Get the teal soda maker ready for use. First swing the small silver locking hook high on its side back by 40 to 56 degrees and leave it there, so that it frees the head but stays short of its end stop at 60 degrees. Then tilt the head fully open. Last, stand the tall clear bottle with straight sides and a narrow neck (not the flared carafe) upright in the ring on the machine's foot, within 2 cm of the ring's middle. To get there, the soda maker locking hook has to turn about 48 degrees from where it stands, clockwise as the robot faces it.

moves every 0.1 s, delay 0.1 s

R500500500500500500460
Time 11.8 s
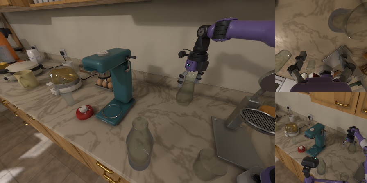C536 R556557346500600500594500533082

R497499500502500501460
R493498501505500502460
R487496502509499504500
R482494502512498507460
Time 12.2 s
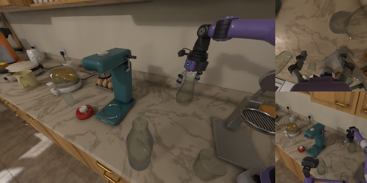C536 R554557347498600505594500533074

R479493503513498509468
R478492504514498510500
R478491504513498512500
R479491503512497513500
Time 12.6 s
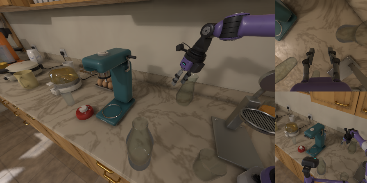C536 R545554348484595525593506537035

R479491504511496514500
R480490504511496515500
R481489503510497515500
R481489503509496515500
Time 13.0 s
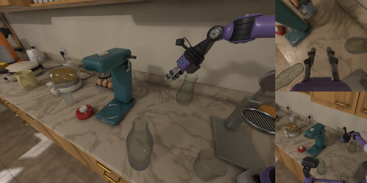C536 R536549350462584540588519544033

R481489503509496515500
R482489503509496515500
R483489503509495516500
R483489503508495516500
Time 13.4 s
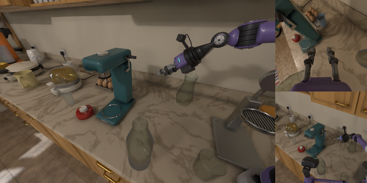C536 R527544351442567547579532552033

R483489502508496515500
R483489502508496515500
R483488502508495516500
R484488502508495516500
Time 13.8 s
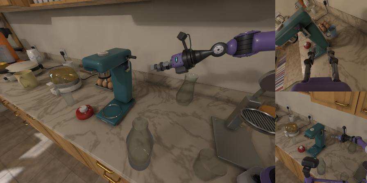C536 R519539352425545550566542562033

R485488501508496516500
R485488501507496516500
R485488501507496515500
R486488500507496514500
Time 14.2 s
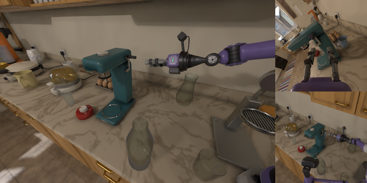C536 R512534352414519548551549571033

R489491499506497511500
R493495500504498508500
R496497500502499505500
R498498500501499502500
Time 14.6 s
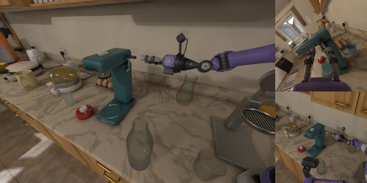C536 R508530352411502545540550577034

R499499500501499501500
R500500500
hold
hold
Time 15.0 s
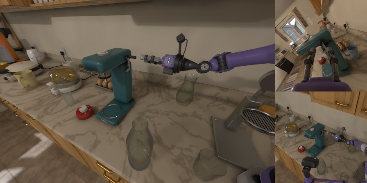C536 R507530352411500545539550578033

R499500501
R493500504
R487500507
R483501508
R481500509
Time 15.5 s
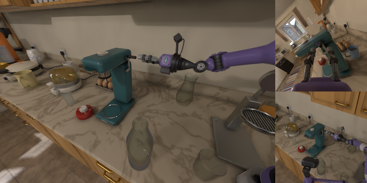C536 R504530354410500545539550578033

R483500508
R488501506500500500475
R493500504
R497500502
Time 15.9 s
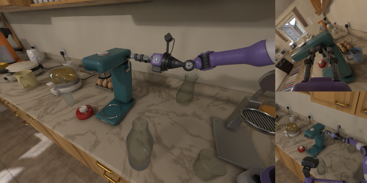C536 R497530357410500544539550578034

hold
hold
hold
R499500500
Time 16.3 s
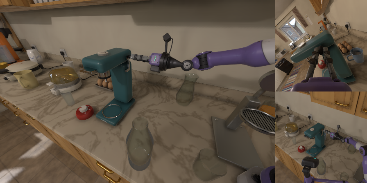C536 R496530358410500545539550578011

hold
R499500500500500500497
R499500500500500500504
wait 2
R502502505
R504505510
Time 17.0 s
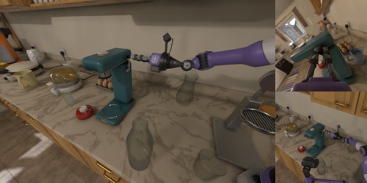C536 R496530358410500544539550578011

R506508512
R506510512
R505510511
R504512510
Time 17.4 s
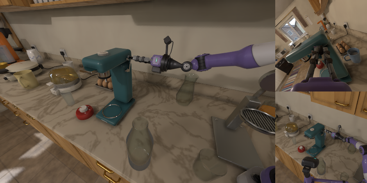C536 R499534363410500544538550578011

R504512508
R503511506500500500518
R502508504
hold
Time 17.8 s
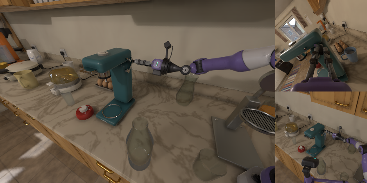C536 R500538366410500544538550578011

hold
hold
hold
hold
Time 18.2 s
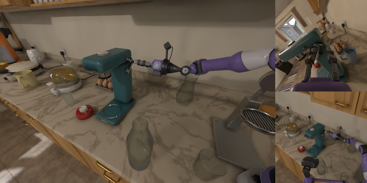C536 R500539366410500544538550578030

hold
R509500496
R518500490
R518501484504500498500
R511502479508500497470
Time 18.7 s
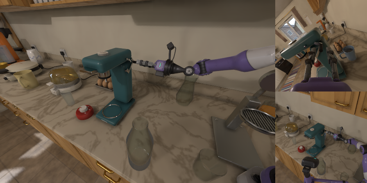C536 R504539364410500544538550578030

R493503471510499496500
R474504464510498496500
R465505463510498496500
R462504464510498497500
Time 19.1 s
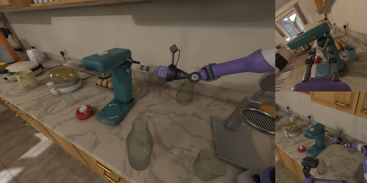C536 R502540351410498543540536584028

R462503465509497498500
R461503465509497498500
R460502467509497497500
R459501470510498497500
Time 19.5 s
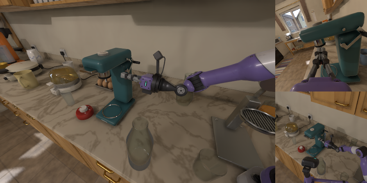C536 R484541336408496540538522590000

R460498476510499498500
R463496483510499499500
R471493492508499499500
R480493499506500498500
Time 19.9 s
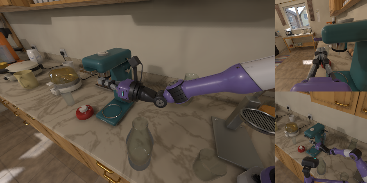C536 R467541325407492537537506593000

R490495501504501499500
hold
R501500501500500500500
hold
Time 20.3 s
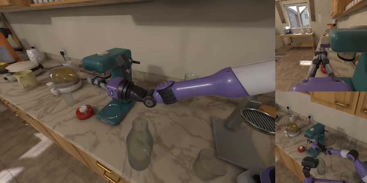C536 R461539324407491537537500593000

R500499501
R500492501
R500483501500501500500
R501474502500503500500
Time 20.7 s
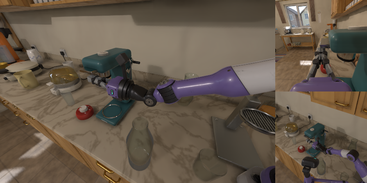C536 R461537324407491537537500593000

R502464503500504500500
R503459506500504500500
R505457509500504501500
R507456514501505501500
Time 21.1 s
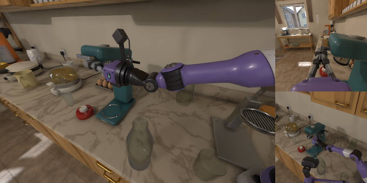C536 R462523326409492542542500591000

R509457517501505501500
R511460520500505500500
R513462523500506500500
R514465527501506501500
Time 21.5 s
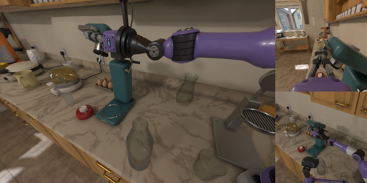C536 R466502335413492549550500587000

R515468530501505501500
R515473530500505501500
R515478529500505501500
R512484524501504500500
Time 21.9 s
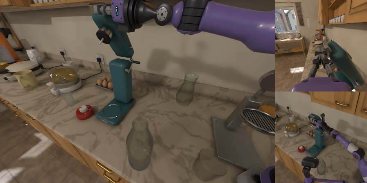C536 R472490346417492555555500583000

R509490518501503500500
R507493514
R506495512500502501500
R503497507
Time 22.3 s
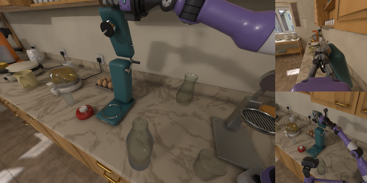C536 R476485355419492558559500581000

hold
hold
hold
R504500493
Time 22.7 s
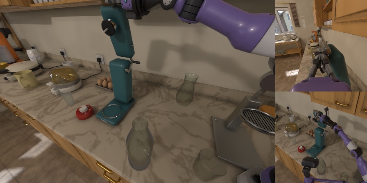C536 R477484356420491559560500580000

R509501483500500500540
R513504471499498497540
R516508463498496495540
R515516460496494492540
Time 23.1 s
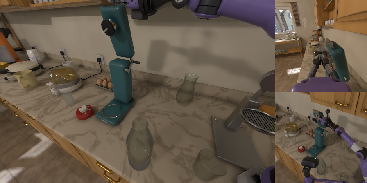C536 R482485347419494558558499581000

R512525459495493489540
R510531461495492488540
R509535463494492489540
R508537464494493489529
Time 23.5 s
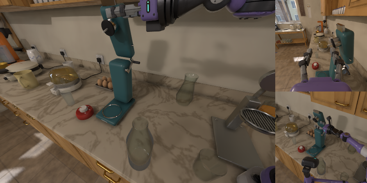C536 R488496330414510549549497587063

R507538465495492489500
R507539466495492490500
R507540467495493490500
R507541467496493490500
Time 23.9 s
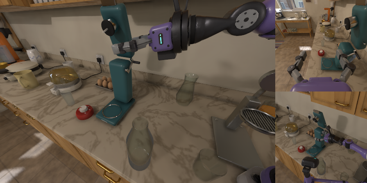C536 R492513315411525539539497592082

R508541469496493490500
R508540471495493490500
R508536474496493491500
R506526482497495494500
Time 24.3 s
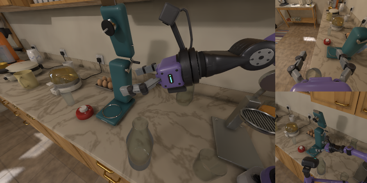C536 R496532301413541527529498596082

R503517489498497496500
R502510494499498497500
R502506496
R501503498
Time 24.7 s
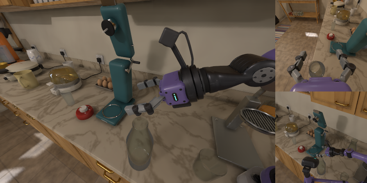C536 R497537297414545524526498597082

hold
hold
R501506496499499498500
R503512491499498497500
R505519487498497496500
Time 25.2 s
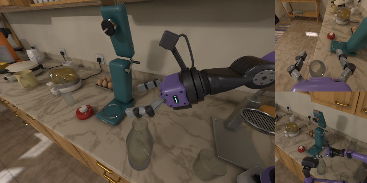C536 R497538296414546523525499597082

R506523486498497495500
R506524488498497495500
R506522492498497496500
R505518496499498496500
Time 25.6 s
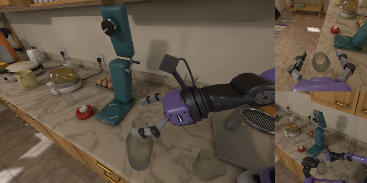C536 R500547291417552518521499598082

R503513499499499497460
R501507500499499499460
R501503500500499499460
hold
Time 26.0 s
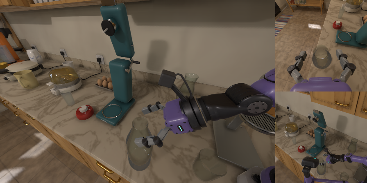C536 R501554290418556515518500598082

hold
R500500500500500500460
R500500500500500500474
hold
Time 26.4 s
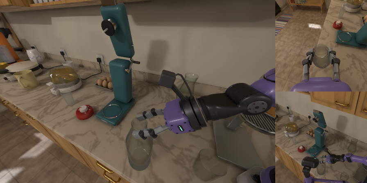C536 R501553290418556515518500598039

hold
R497494504500501500500
R493486509500502500500
R489478515500502500500
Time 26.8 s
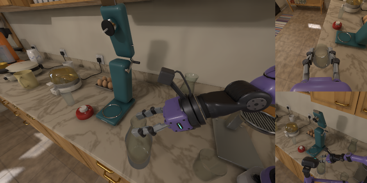C536 R500551291419556516519500598039

R486473520500502500500
R481473528500503501500
R476477536501504501500
R473484540501505501500
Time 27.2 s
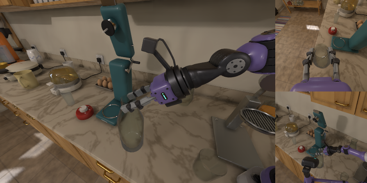C536 R491539304420557519523500597039

R472490542500505501500
R471495542500504501500
R471499543501504501500
R472502544501505501500
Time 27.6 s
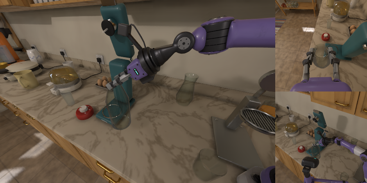C536 R480537320421557523529500596039

R473504543501505501500
R476506538501505502500
R480507532500504502500
R486506523500503501500
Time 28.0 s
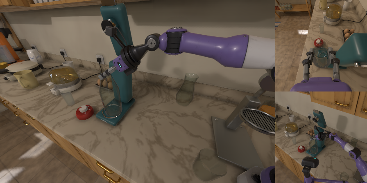C536 R469539338423556529535500594039

R491505514501503501500
R495503508
R497502504500501500500
R498501503
